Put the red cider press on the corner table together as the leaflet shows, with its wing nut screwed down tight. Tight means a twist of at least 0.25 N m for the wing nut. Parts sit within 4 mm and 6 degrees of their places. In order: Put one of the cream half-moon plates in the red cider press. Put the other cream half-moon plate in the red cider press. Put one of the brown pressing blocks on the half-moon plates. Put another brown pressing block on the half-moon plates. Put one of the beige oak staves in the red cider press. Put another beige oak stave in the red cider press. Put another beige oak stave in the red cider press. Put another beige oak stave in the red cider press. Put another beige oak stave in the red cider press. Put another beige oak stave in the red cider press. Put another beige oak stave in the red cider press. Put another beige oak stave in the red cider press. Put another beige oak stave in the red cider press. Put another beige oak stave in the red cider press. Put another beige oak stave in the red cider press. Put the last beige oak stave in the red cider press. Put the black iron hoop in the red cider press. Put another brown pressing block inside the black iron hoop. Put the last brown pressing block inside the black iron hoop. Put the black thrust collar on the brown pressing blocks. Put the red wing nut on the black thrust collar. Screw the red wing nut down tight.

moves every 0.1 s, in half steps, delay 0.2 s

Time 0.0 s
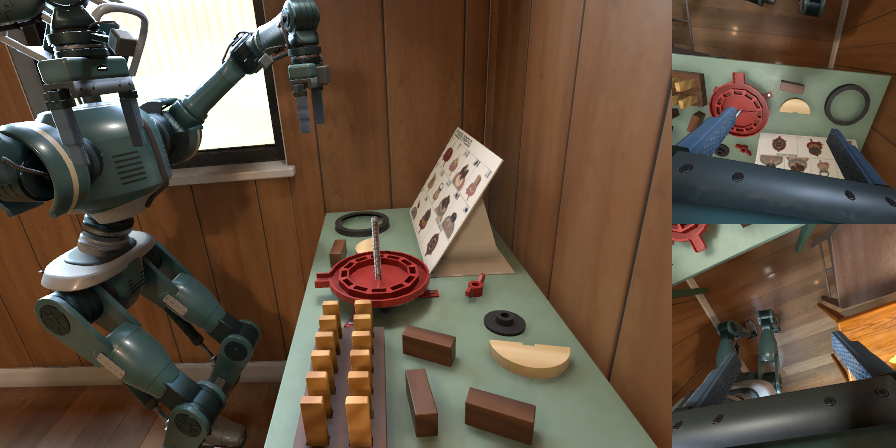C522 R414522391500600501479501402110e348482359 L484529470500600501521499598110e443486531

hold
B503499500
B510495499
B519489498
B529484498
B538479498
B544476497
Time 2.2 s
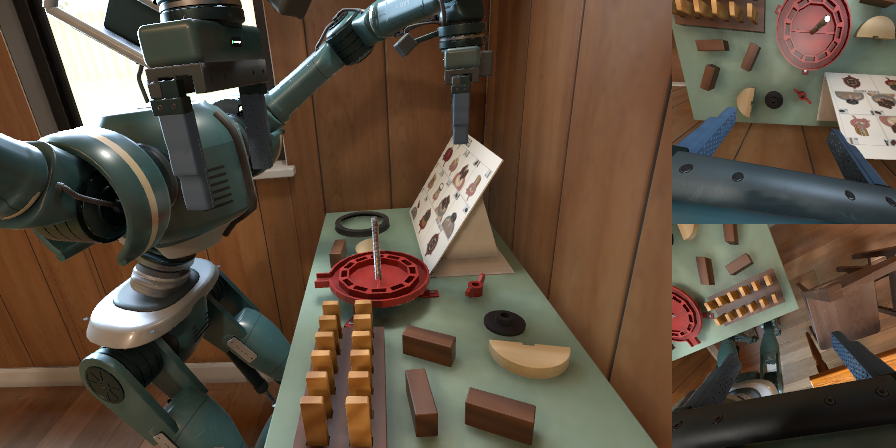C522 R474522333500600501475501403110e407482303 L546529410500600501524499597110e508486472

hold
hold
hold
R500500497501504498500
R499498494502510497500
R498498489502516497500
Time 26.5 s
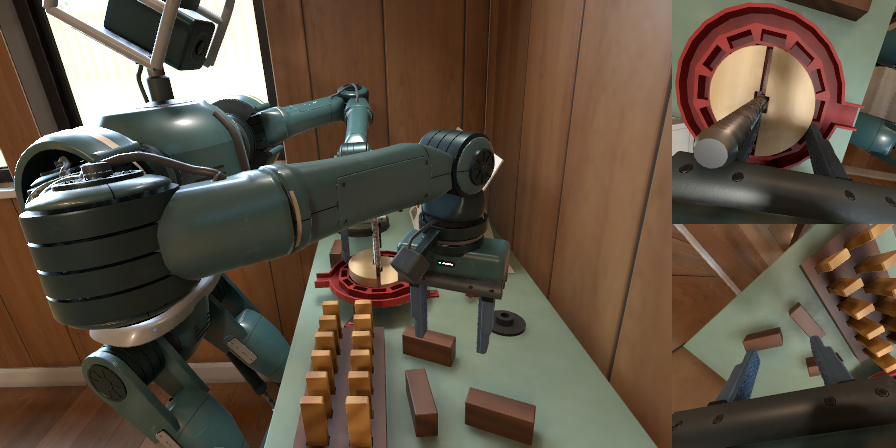C522 R526579344500600500412500548062e463520302 L504597437499598483400501509055e508523518

L501504498
L498510499
L497510500
L497510500
L497510500
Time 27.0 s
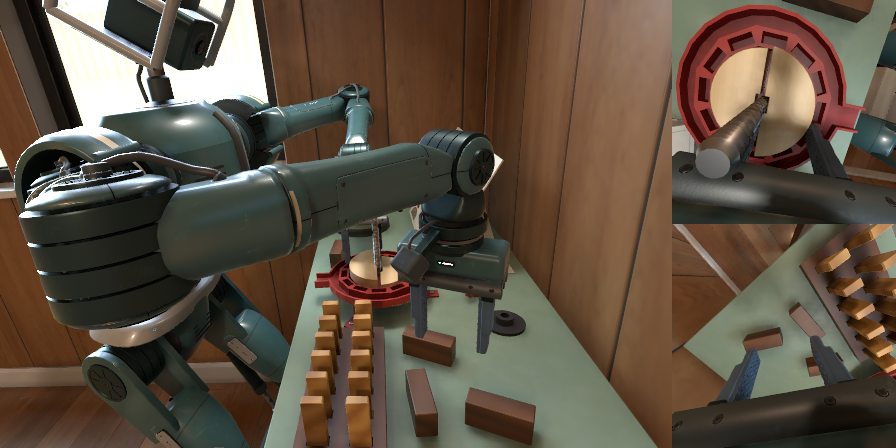C522 R526579344500600500412500548062e463520302 L505598436499598483400501509055e508524518

L500510500
L500500500
hold
hold
hold
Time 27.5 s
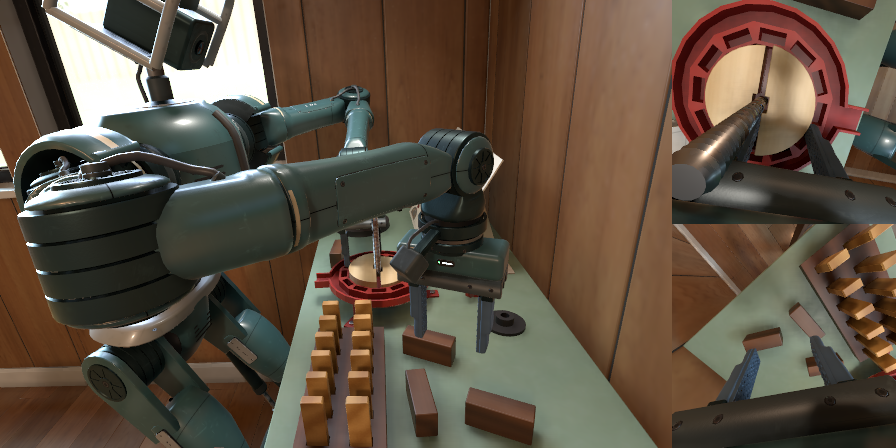C522 R526579344500600500412500548062e462520302 L504599436500598483400501509055e508525518

hold
hold
L500500500500500500510
L500500500500500500507
hold
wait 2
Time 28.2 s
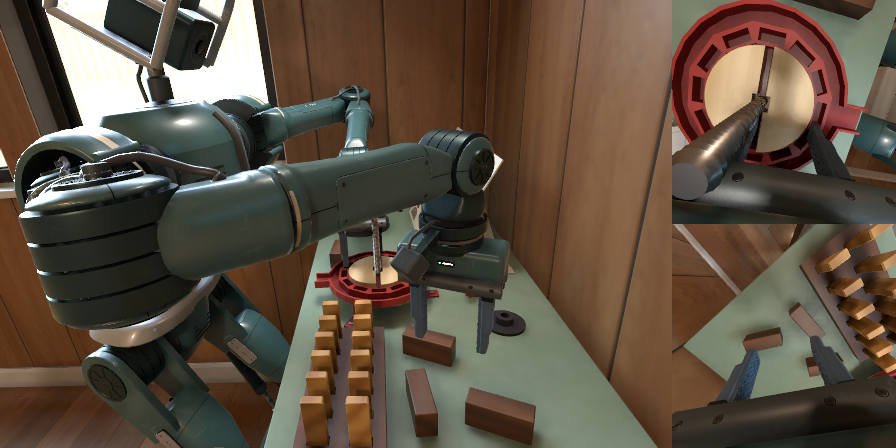C522 R526579344500600500412500548062e463520302 L504599436499598483400501509062e508525518

L503488507
L505472518500498500500
L517472532506484499500
L538486544512464501536
L544498555518444503500
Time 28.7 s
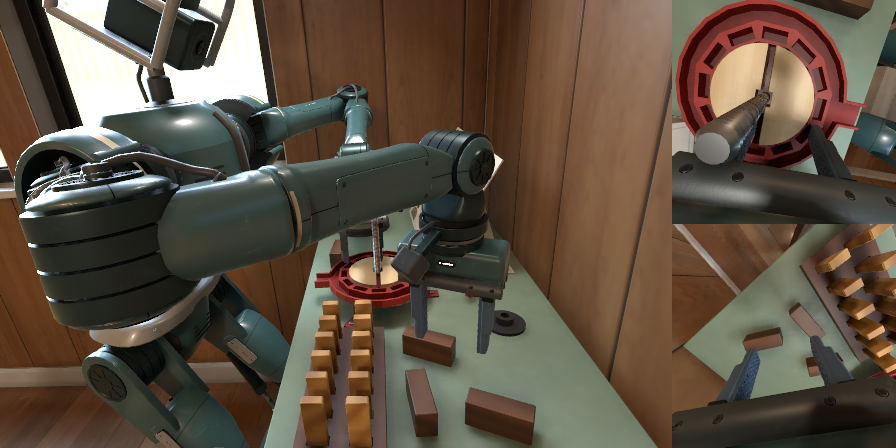C522 R526579344500600500412500548062e463520302 L505596438500598483400501509062e507523520

L539506566523432506500
L514510574523424509500e483496517
L480512577522416513500e476500524
L449514579523414516500e464510541
L429514577521416519500e452516551
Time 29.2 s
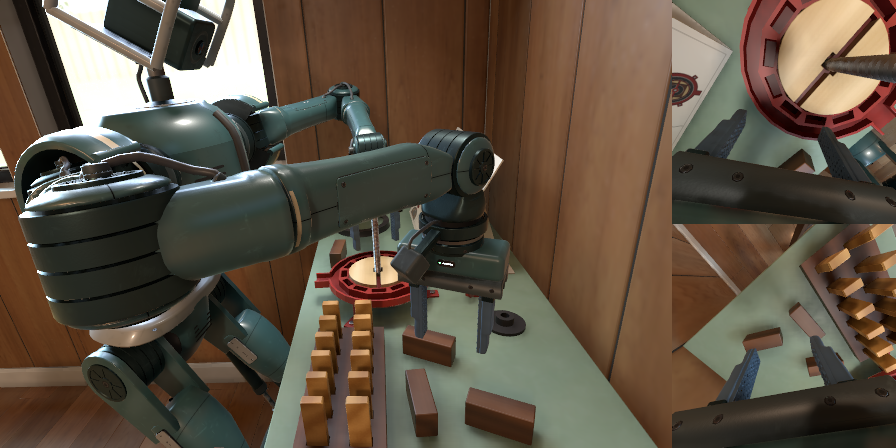C522 R526579344500600500412500548062e462520302 L513595452501600498407500463088e501522526

L423512568515422520500e440518553
L431512557511432520500
L450512540507450515500
L467512526503468510500
L482508515501484506500
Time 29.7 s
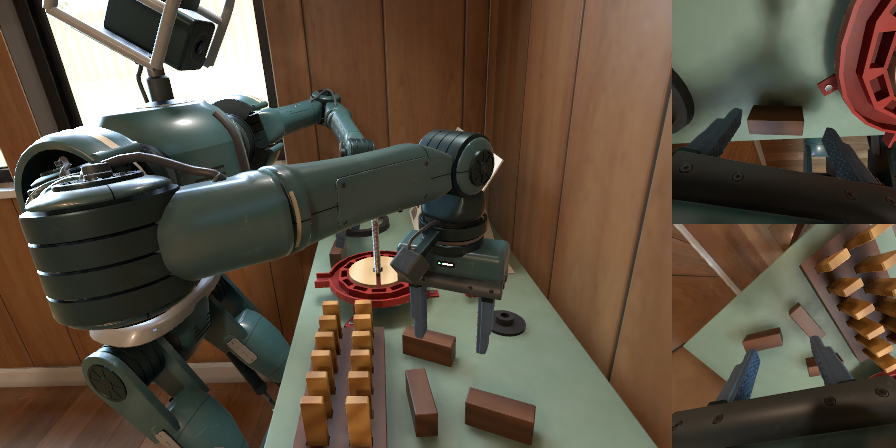C522 R526579344500600500412500548062e462520302 L495599474478597507467500406098e487527539

hold
L500502500
hold
hold
L498510499
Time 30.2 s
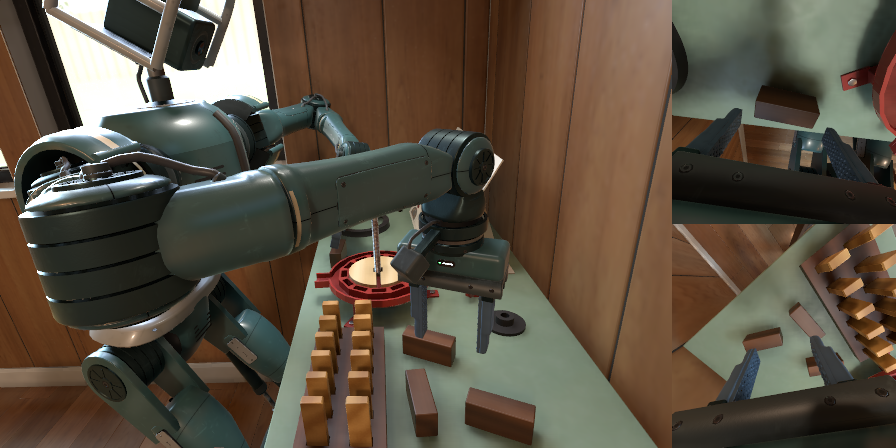C522 R526579344500600500412500548062e462520302 L490601477473596505482500402098e481529543

L498530496
L500536497500498500500
L498530499500498500471
L498520499
L500510500
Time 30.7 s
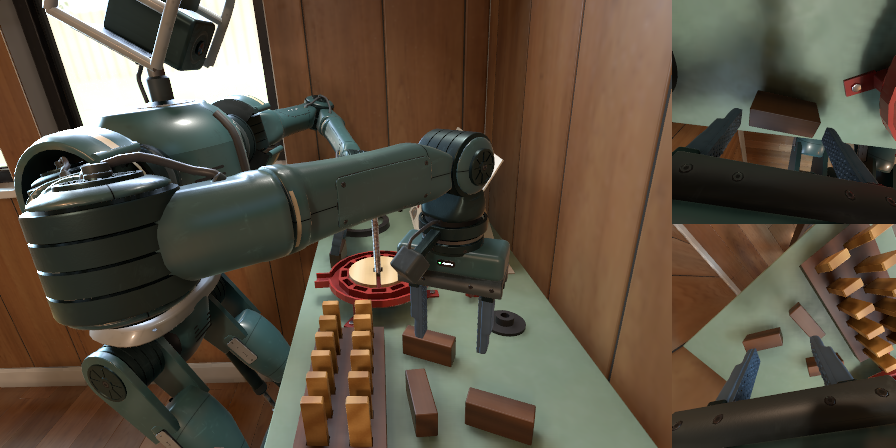C522 R526579344500600500412500548062e462520302 L490605477473596505482500402098e483530542

hold
hold
hold
hold
hold
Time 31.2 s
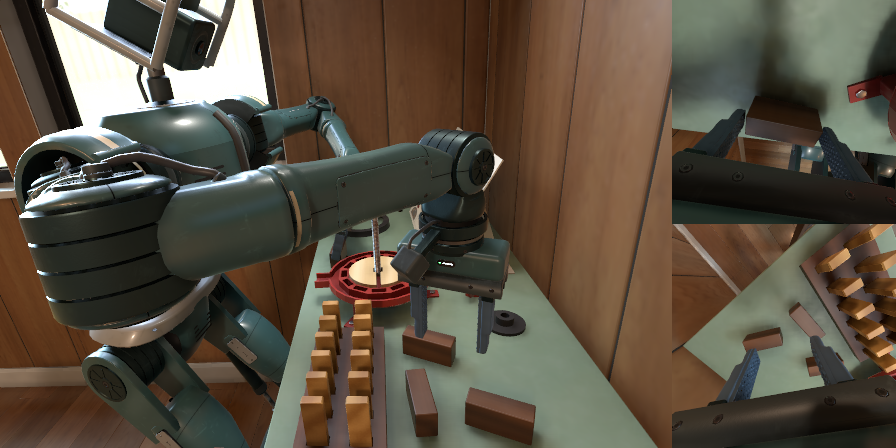C522 R526579344500600500412500548062e463520302 L490609477473596505482500402086e484531541

hold
L500478500
L502452497500504500500
L505436482500518500500
L511426464500532500500e545464471
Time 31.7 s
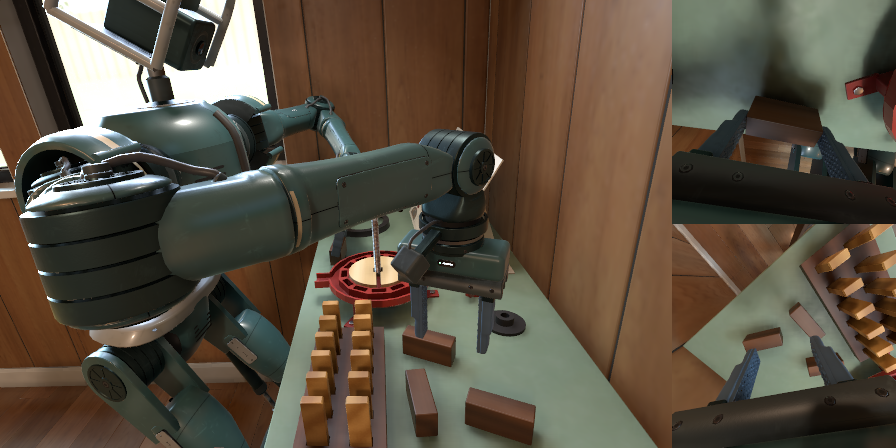C522 R526579344500600500412500548062e463520302 L490605477473596505482500402083e483530542

L518414447500546500500
L522404437502558501500
L523402433502562501500
L523404428499562502500
L527408424499564502500e553436408
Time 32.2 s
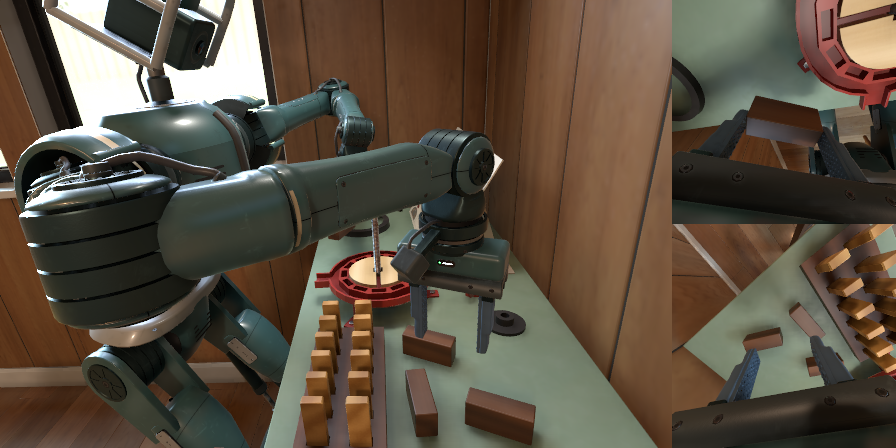C522 R526579344500600500412500548062e463520302 L495582464477596516444501417083e496520531

L529416417500564500500e545438402
L533428408498564499500e538450394
L536440400498564499500
L536462396500562500500
L534490399500556500500
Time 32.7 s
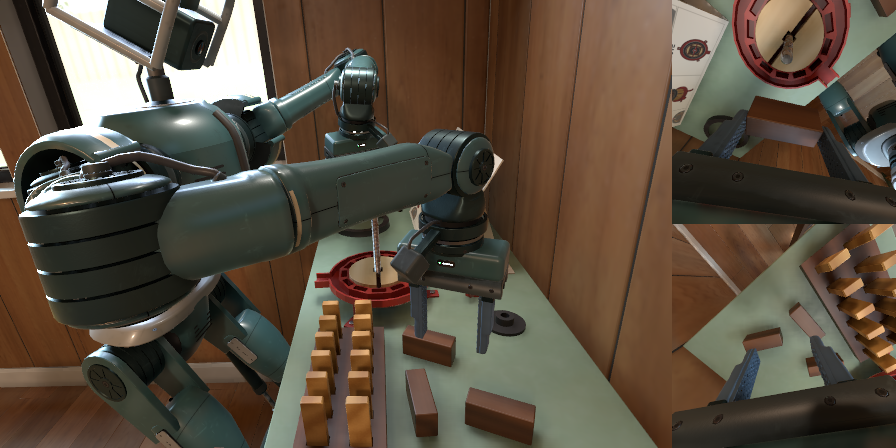C522 R526579344500600500412500548062e463520302 L503559441491596526406500465083e510503504

L528530419498544499500
L519566445498530499500
L511600474497516500500
L505616493e516552487
L501610506
